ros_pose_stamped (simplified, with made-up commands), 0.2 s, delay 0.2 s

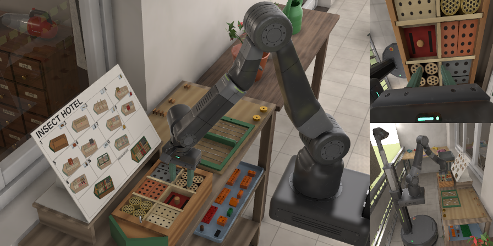R 435 198 928, 1 0 -100, 100 -3 1, 47. Base. Camera -94 1282 1995, 35 -74 -58, -90 -43 0
pose: {position: {x: 0.4354, y: 0.1982, z: 0.9278}, orientation: {x: 0.717, y: 0.697, z: 0.002, w: 0.003}}
gripper: {position: 0.0473}
base: {forward: 0.0000, left: 0.0000, turn_left: 0.000}

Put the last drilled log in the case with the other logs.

pose: {position: {x: 0.4365, y: 0.1855, z: 0.9612}, orientation: {x: 0.695, y: 0.719, z: 0.001, w: 0.003}}
gripper: {position: 0.0303}
base: {forward: 0.0001, left: -0.0001, turn_left: 0.000}
